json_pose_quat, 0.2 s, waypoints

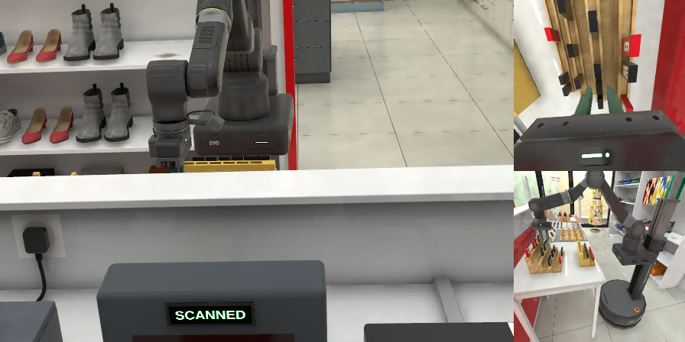R 726 -53 146, 0 0 -100, 100 -2 0, 26. Base. Camera 2020 252 751, -91 -10 -40, -9 99 -5
{"arm": {"position": [0.726, -0.053, 0.146], "rotation": [0.001, 0.713, 0.701, 0.000], "gripper": 0.026}, "base": [0.000, 0.000, 0.000]}

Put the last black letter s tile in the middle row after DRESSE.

{"arm": {"position": [0.726, -0.052, 0.135], "rotation": [0.001, 0.716, 0.698, 0.000]}}
